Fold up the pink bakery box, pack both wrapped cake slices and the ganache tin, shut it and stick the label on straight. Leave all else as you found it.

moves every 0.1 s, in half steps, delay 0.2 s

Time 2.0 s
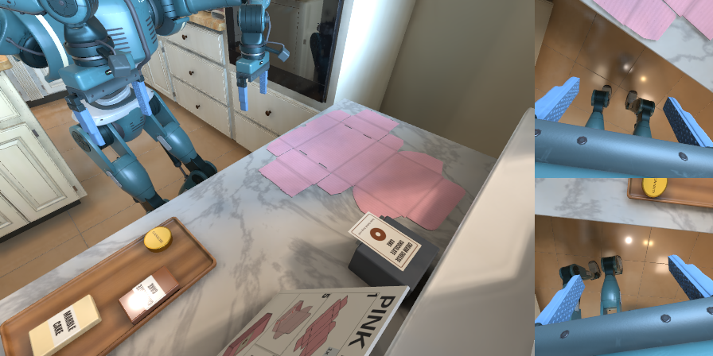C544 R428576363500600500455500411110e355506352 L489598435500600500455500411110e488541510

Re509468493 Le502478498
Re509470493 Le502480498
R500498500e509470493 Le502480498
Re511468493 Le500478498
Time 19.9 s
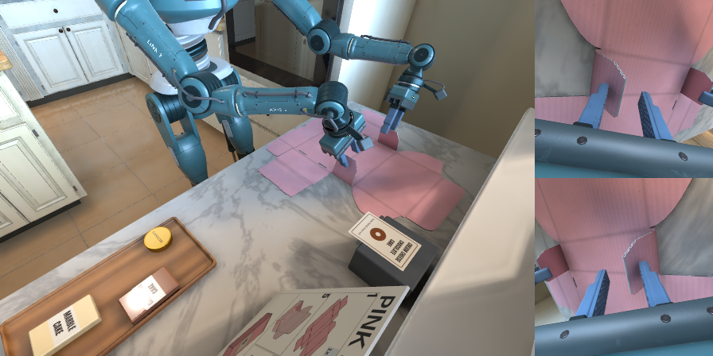C544 R556617388542588523435547440040e461573397 L589615415471588462432453444040e544567481

R517536513 L485538487
R509526505 L493526495
R502508502500500500536 L498508498502500498536
R498468500496500504500 L500468502506500495500
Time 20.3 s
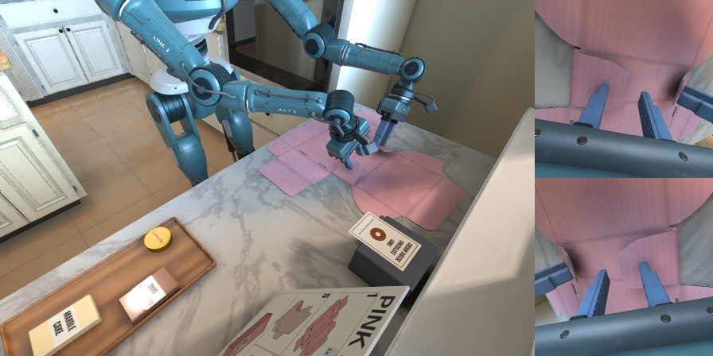C544 R561624393542588523435547440040e466570401 L583622410471588462432453444040e541569479

R492430501493500511500 L501428506509500491500
R474412504489500511500e491502485 L502412524509500487500
R455420510489502513500e476516484 L498420544511500487500
R429444518489502513500 L494442571511498489500
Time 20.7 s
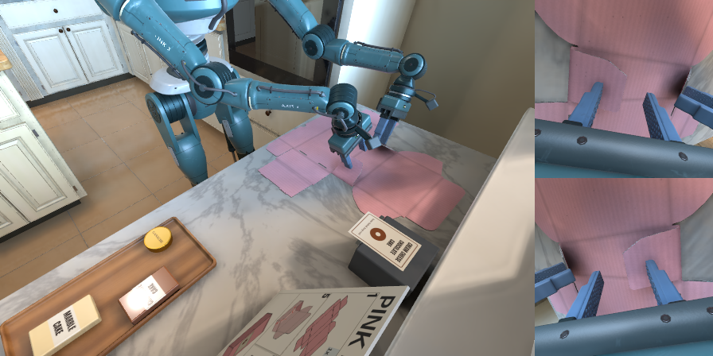C544 R561619393539590521433543439060e467569400 L583616411474590465430457442058e541570480

R414468526489500513500 L488466587511500489500
R407492535489500515500 L483490598511500489500
R407506542491500515500 L477504598511500489500e493530599
R406514545491500515500 L473514601511498489500e503516622
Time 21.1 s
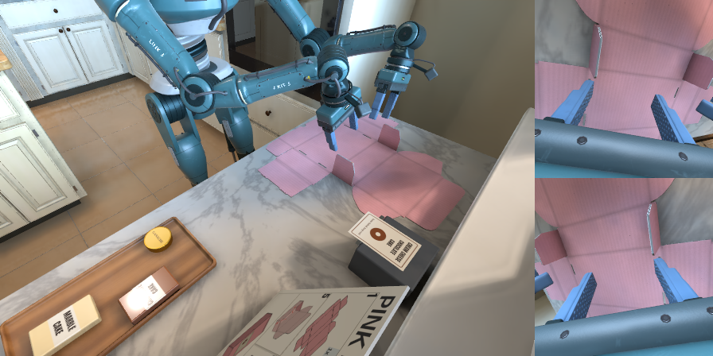C544 R548606396532594513430532437076e459575398 L582604424483594471427469439076e540575489

R406518547489502515500 L471516601511500489500e510498634
R406520547489502515500 L469516599511500489500e510482634
R406520545489500513500 L469518599511500489500e508470632
R406520545489500513500 L469518599511500489500e495470621
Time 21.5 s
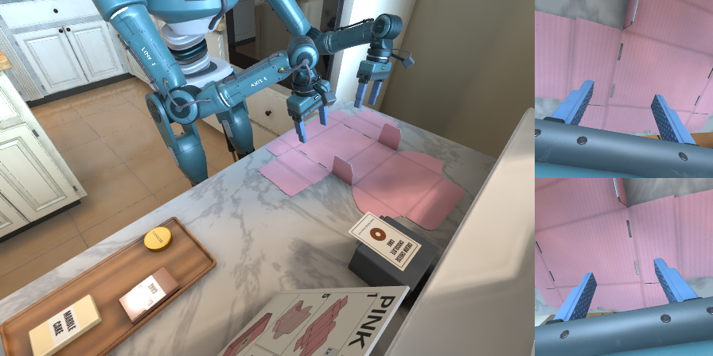C544 R529607405523597505427521435076e448584401 L576606444492597479425480437076e539579512

R414518544491500513500 L472516591511500489500
R444512529495500510500 L483510558
R477506510 L494504523
hold
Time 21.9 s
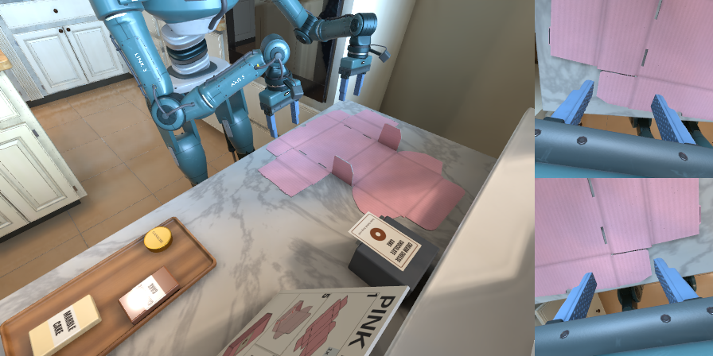C544 R510611414514599498425509434076e436590404 L569609464501599486424492435076e538574537

hold
hold
Le484522483
Le467540469
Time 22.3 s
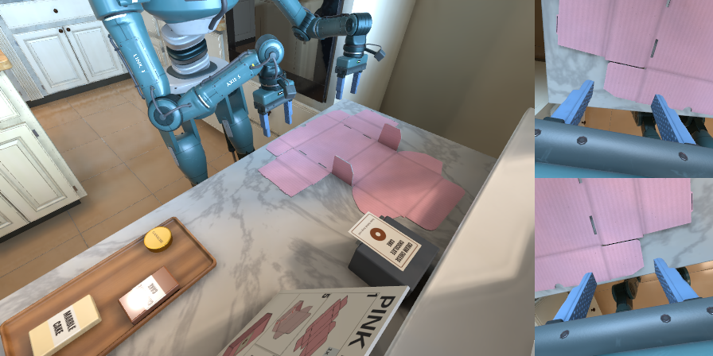C544 R507612415512599497425507434076e435591405 L569610467501599487424493435076e537573540

Le460548459
Le460544455
R500500500 Le460542453
Le461536451
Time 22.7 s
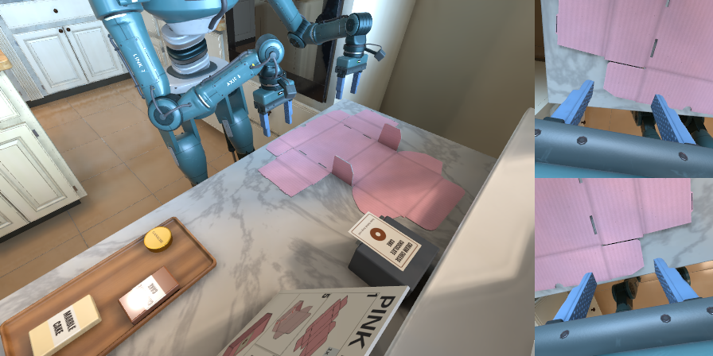C544 R507611415512599497425507434076e435591405 L569609467501599487424492435076e532580535

Le470526461
hold
hold
R500506500 L500506500
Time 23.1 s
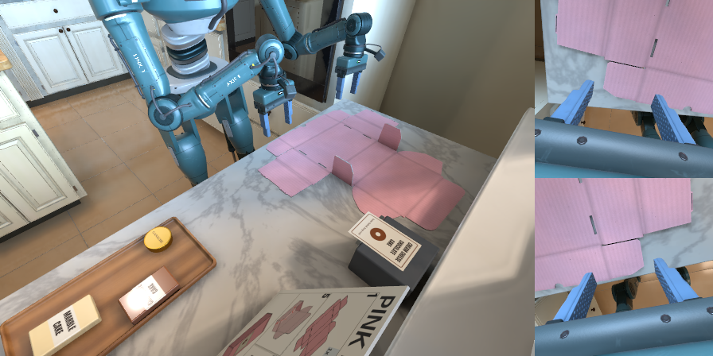C544 R507611415512599497425507434076e435591405 L569610467501599487424492435076e524587526

R500532500 L500532500e500496520
R502562500 L498562500e493496531
R502578500 L498578502
R502574502 L498576502
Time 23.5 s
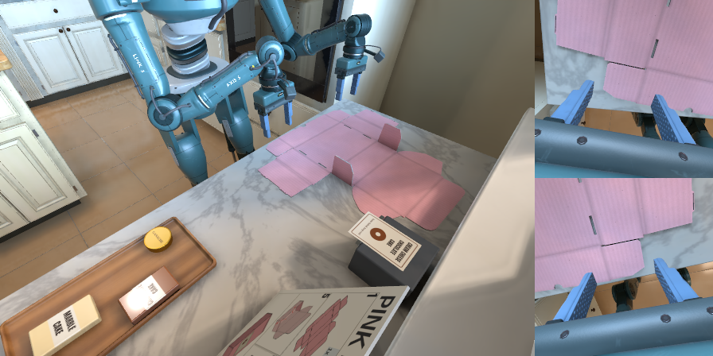C544 R507614415512599497425507434076e434591405 L569612467501599487424493435076e523587526

R500556500 L498556500
R500536500 L498536500
R500516500 L500516500
hold
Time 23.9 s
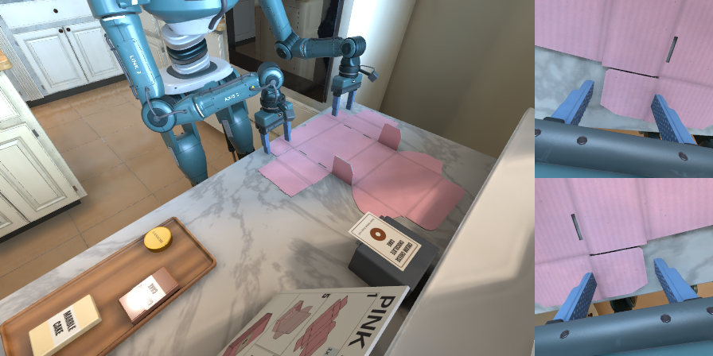C544 R508629416512599497425507434076e429593406 L568627467501599487424493435076e520588530

hold
R507506507 L491506495
R515504513 L485506487
R520504516 L480504484
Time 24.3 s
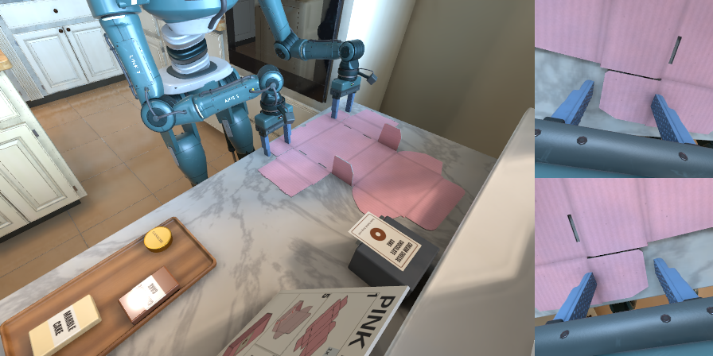C544 R508630416512599496425506434076e429593406 L568628467502599487424493435076e519588530

R518502516 L483502486
R513492513504500496500 L489492491
R509478507 L491480493
R509466509505500491500 L489468491495500507500
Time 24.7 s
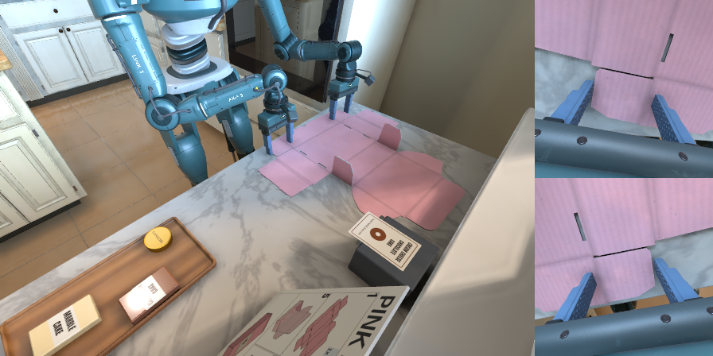C544 R510630417510599495425505434077e432592408 L566628465503599488424494435077e519589529

R511462511507500489500 L487464489493500509500
R513464515509498489500 L485466485491502511500
R516466517509498491500 L485470485493502509500e510496499
R513478515507500493500 L487482487495502507500e508496501
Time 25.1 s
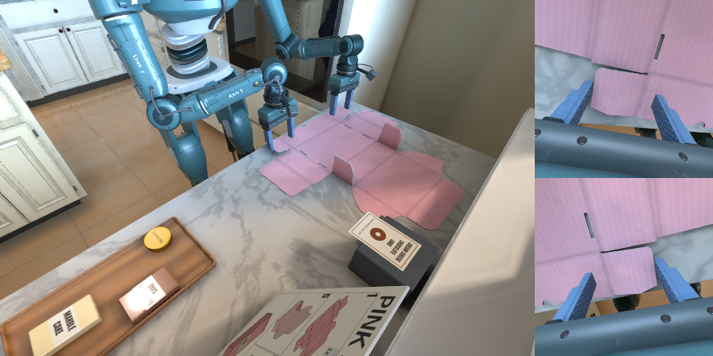C544 R510625418513599497425508435077e432592408 L566623465501599487425492435077e520589528

Le502498502
R507500507504500496500 L493502493496500504500
hold
R505500506505500493500 L496504496495500507500
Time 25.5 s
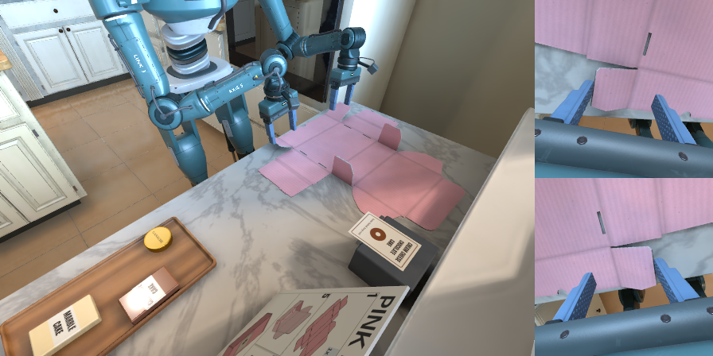C544 R512620419516599500425512435077e434592408 L564618464498599485424489436077e522588529

R489498493514498483500 L509502509486502517500e516488521
R476498482526498472500 L524500520474502528500e523480532
R474516478527498467500 L526514522471502533500
R485532487525498470500 L513530513473502531500
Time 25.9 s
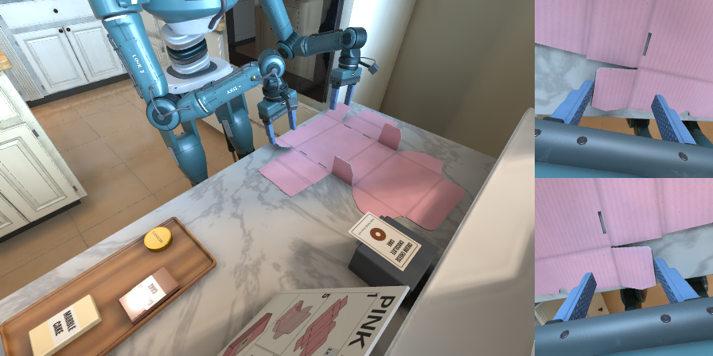C544 R511620419520598504426518435076e430593407 L565619464493598481425483436076e523587530

R507526505520498476500 L491528495480502522500
R526504520513500485464 L476508480489500513464
R528482524505500493500 L474484476495500507500
R522468520 L476468480e504498504
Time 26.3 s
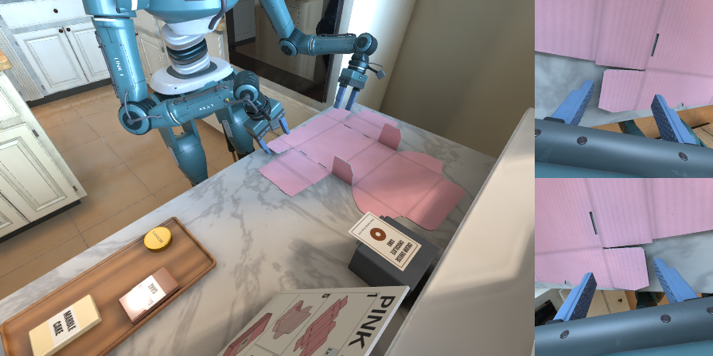C544 R508624416539590521433543439076e414595407 L568623467473589464430456443076e524586532

R520462518 L478462482e515488515
R520464518 L480464484e520482520
R526472524 L474472476e515486513
R535484529 L465484469e504496502
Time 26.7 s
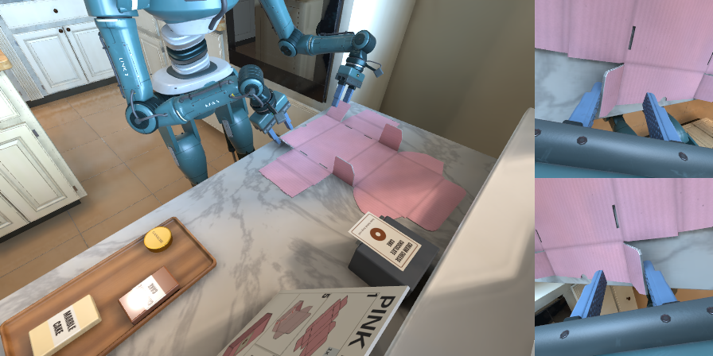C544 R513619420542588523435547440044e419595409 L563618462471588462432453444048e524585533

R539500533 L461500465
R541514534 L461514465
R537526531 L463526469
R533534527 L467534473
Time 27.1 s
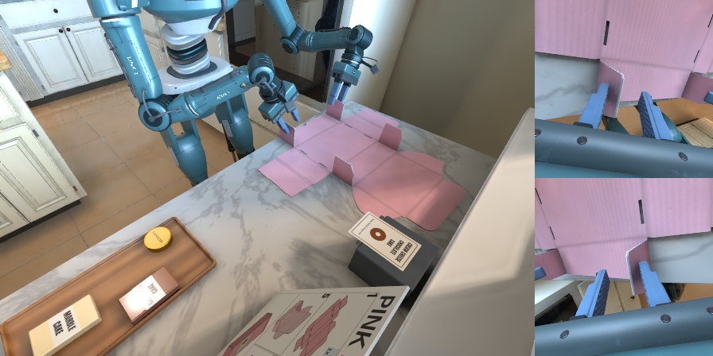C544 R520616426542588523435547440040e427594411 L556614457471588462431453444040e525584534

R524536520 L476538480
R517534514 L485536487
R509526507 L491526495
R500510500502500498460 L498510500500498496503
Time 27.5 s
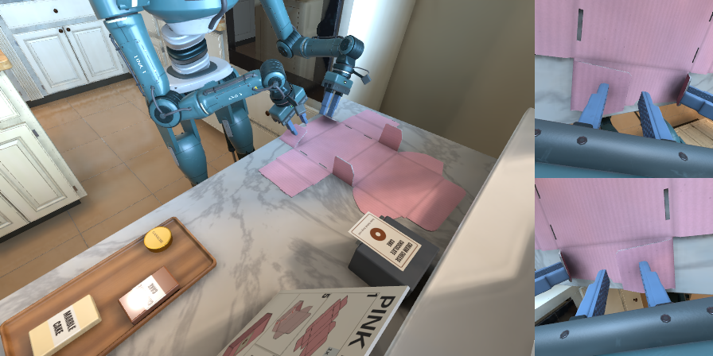C544 R526622432542588523435547440040e431594415 L550621451471588462432453444040e522587531

R491476493 L507474511495494472503
R489446485e500498482 L514442525489488447500
R498432478502500498500e514492477 L520430542484484433500
R512436473e526488476 L523440556484484431500e422480593
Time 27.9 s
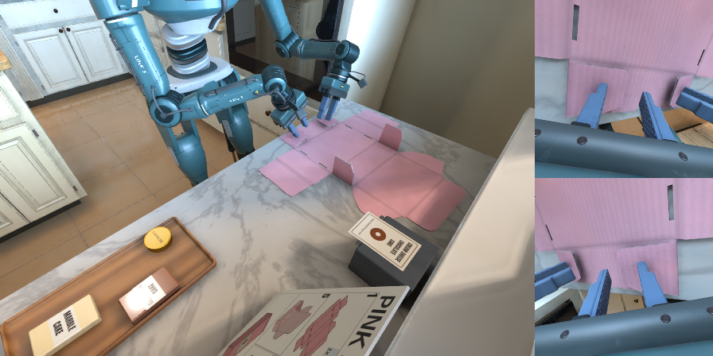C544 R527623432542587524435548441031e431594415 L549622451478589460429458443043e519587534

R533448465502500498500 L526456570484484431500e394472598
R545464462502500498500 L525470574486486435500
R534480475 L515484551492490457500
R513492491 L506492522
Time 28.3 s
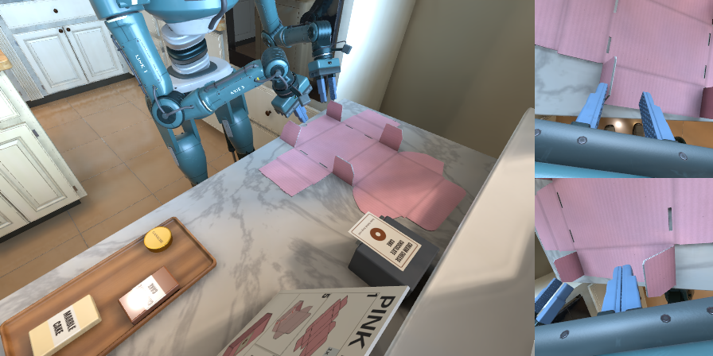C544 R529610427544586525436549441000e436592410 L553610462526583451423487438043e503583552

hold
L502502500500500500500
hold
hold
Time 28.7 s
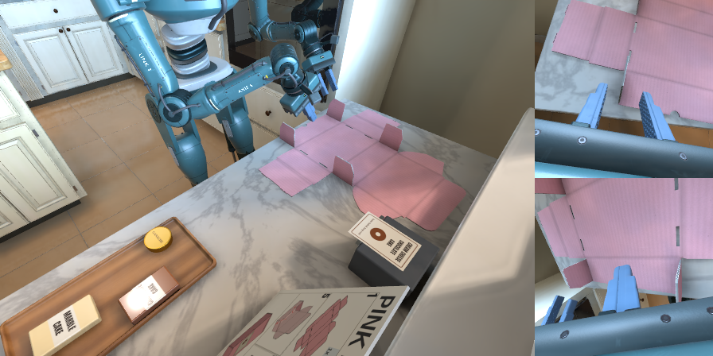C544 R534608423544586525436550441000e440590409 L555607469544574450424500434043e492579559

hold
hold
R540522498 L510512495
R578544497 L521526488
R598556497 L524534482
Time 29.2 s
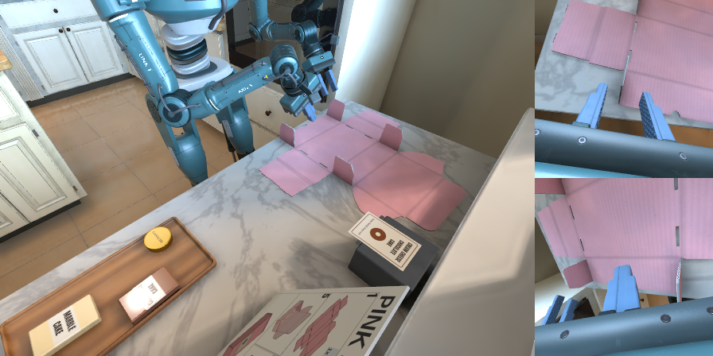C544 R534608423544586525436550441000e440590409 L555607468544574449424500435043e492579559

R596556495 L522534478
R582562497500500498500 L518532476
R566570498 L516530478500500500495
R538560499 L509518487
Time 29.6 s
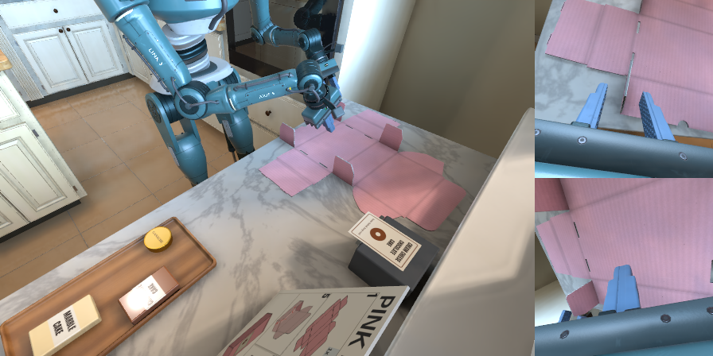C544 R551619423543586525436549441000e453584410 L560613465544575450424500435043e495582555

R514542499 L499508494500500500495
R502520500 L496500496500500500495
L498500496
L500500498500500500495
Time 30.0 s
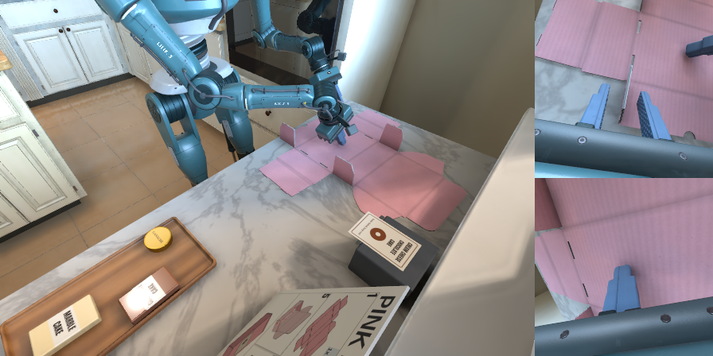C544 R560629423544586526437550441000e461579412 L562618462544574449424500435037e497584552

hold
L500500500500500500495
hold
L502502500500500500495
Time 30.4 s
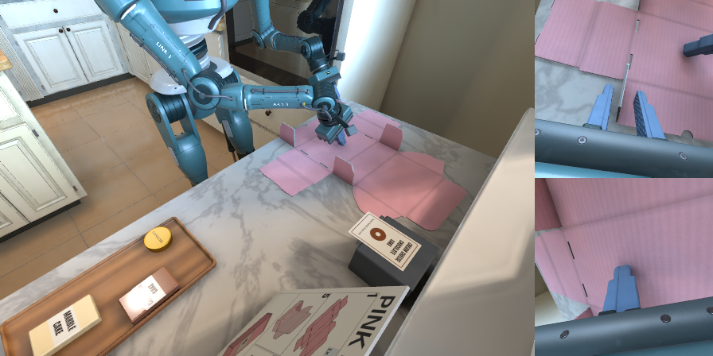C544 R560630423545586526437551441000e460579412 L561617462544574450424500435028e496584552

hold
L502502500500500500495
hold
L502500500500500500496
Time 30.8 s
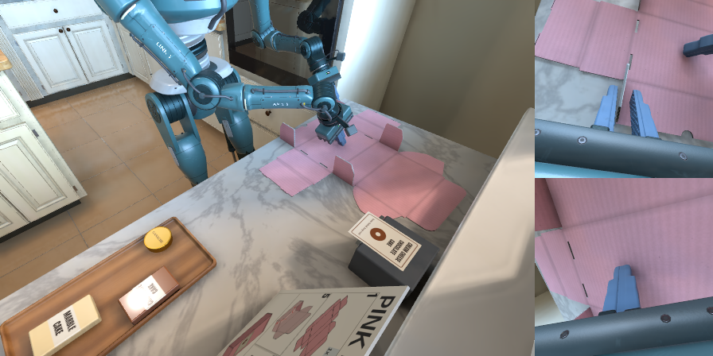C544 R560630423545586526437551441000e460579412 L561618462544574449424500435018e496584552

hold
L502500500500500500497
hold
hold
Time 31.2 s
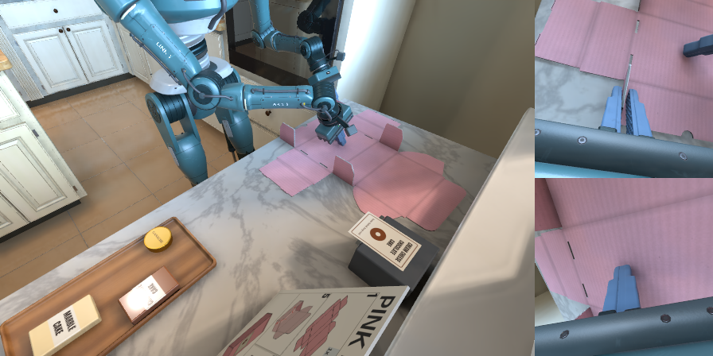C544 R560630423545586526437551441000e460579412 L561617462544574449424500435008e496584552

L502502500500500500497
hold
hold
L510496495509498507505
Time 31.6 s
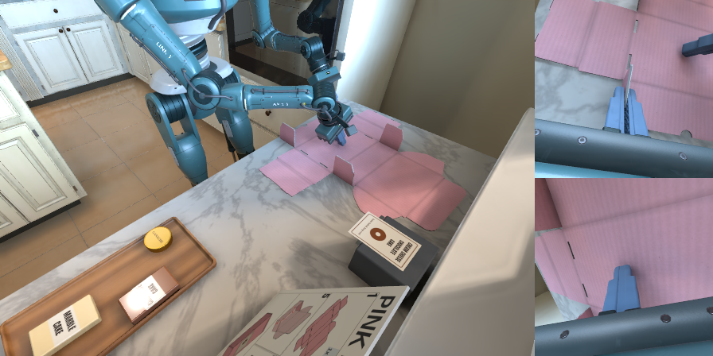C544 R560630423545586526437551441000e460579412 L561617461543574449424500435002e496584552

L517492486517498514500
L526488476528498522500
L533488465533498527500
L538494458537496533500
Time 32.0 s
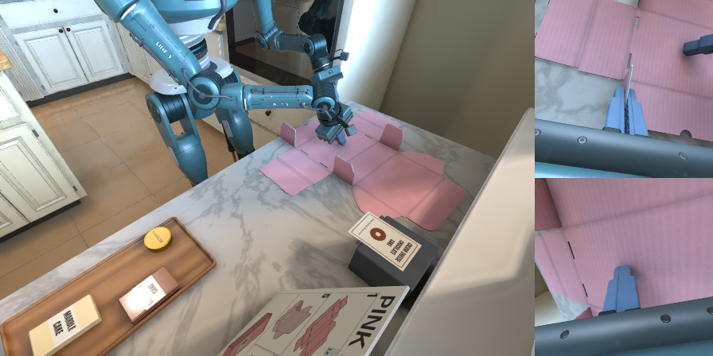C544 R560630423545586525437551441000e460579412 L562617460539580454424499435002e502585549

L540502454539496535500
L540516452541496534505
L536528455541496532500
L531540463541496530500
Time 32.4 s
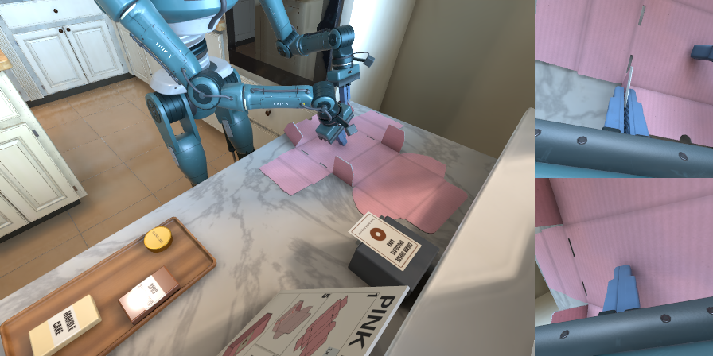C544 R560630422546585525437551441000e461579412 L568615454517596478423499436003e524587528

L524548472539496529500
L516550480532498523500
L509550487524498516505
L503546494513500507500
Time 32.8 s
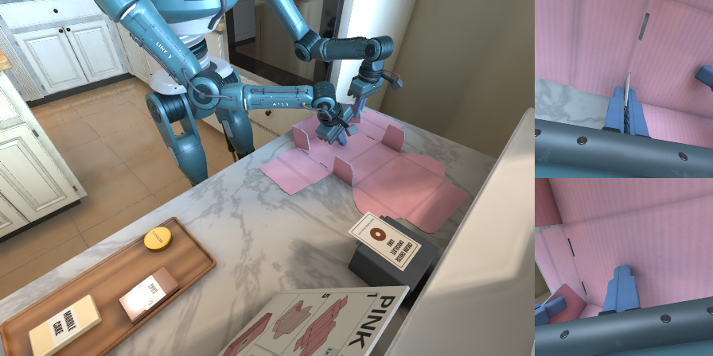C544 R560630422546585525437551441000e461579412 L575619446493600506424498435002e538580504

L500540500504500502523
L496532504
L495526507
L502504498
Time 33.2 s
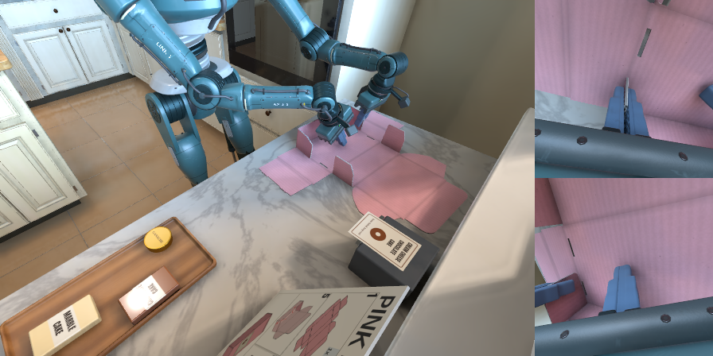C544 R560630422546585525437551441000e461579412 L577624443485597517424500435004e541576494

hold
L502500498500500500500
R492508499498500504540
R482478482489502513540
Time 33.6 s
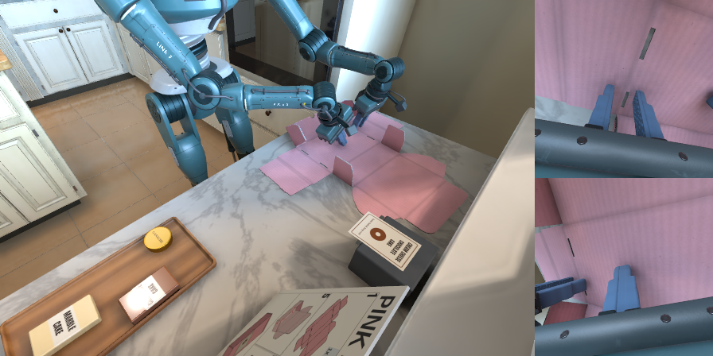C544 R560630422545585525437551441000e461579412 L576627444485597517424500435026e540577495

R470442461480502524540 L502496496498500500495
R469414449474502526531 L506478479484498505500
R471408446474502526500 L509462461469496511500
R476424432472504527500 L494462452461496512495
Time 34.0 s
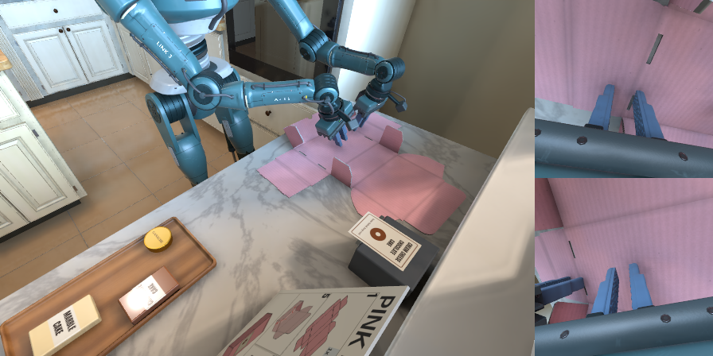C544 R557624419539590519433541439020e461578410 L577627444485597517424500435024e540577495

R482448413474504526500 L469476449459496512500
R491472398474504526500 L449486448459496514495
R498492392476502524500 L443490451459496514500
R502500389483500516500 L444492453459496514497
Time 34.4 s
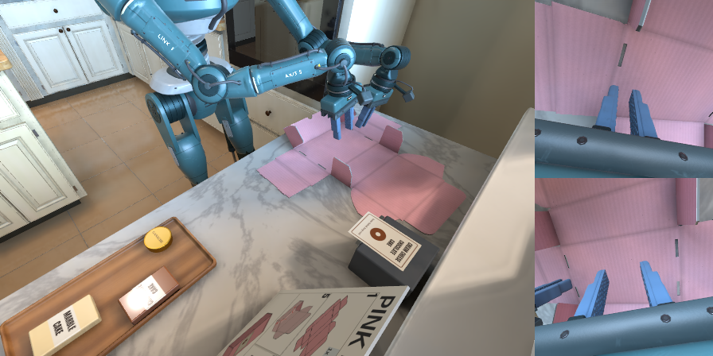C544 R553609404522598500426516435042e467570404 L575620435478597491427477436016e538578496

R503502395 L446494457463496511500
R500502434 L465496473477496508497
R500500478
hold
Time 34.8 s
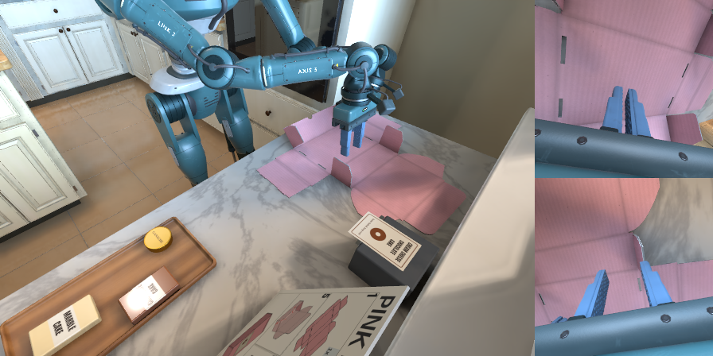C544 R553608382510599489425500434042e473559397 L563618425470588464432453444006e529585498

hold
hold
hold
R493514489500502500500 L480512480500502500500
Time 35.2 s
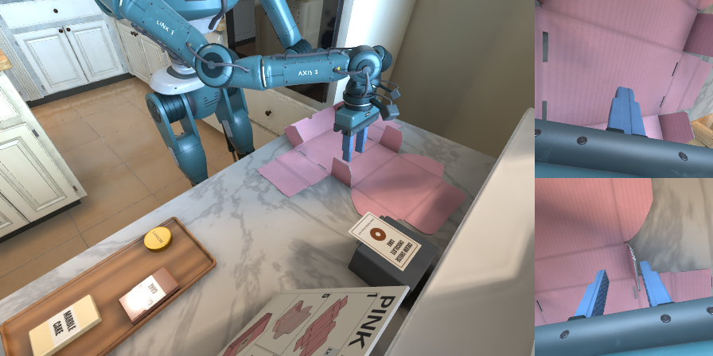C544 R553608379510599489425500434042e473558396 L562618424468586460433450445000e528586499

R486528479500504500500 L462524459500504500500
R488540479 L458540458500506500500
R499542488500502500500 L473548470
R506546495500502500500 L485548487
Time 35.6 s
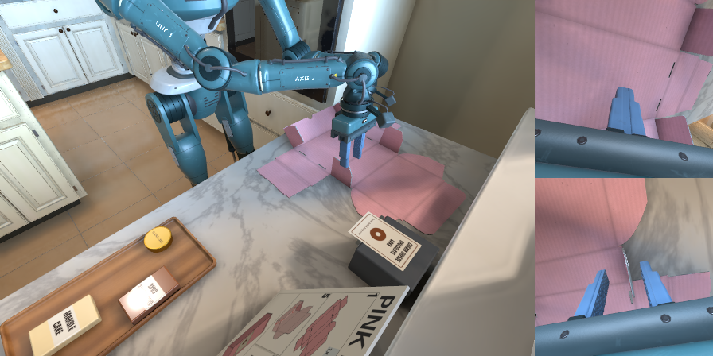C544 R551611376510599488424500435042e472559395 L557621418468586460432450446000e526587496

R508542497500502500495 L496538496
R506528497500502498500 L498524500
R506512499500502498495
R506504501500500500495
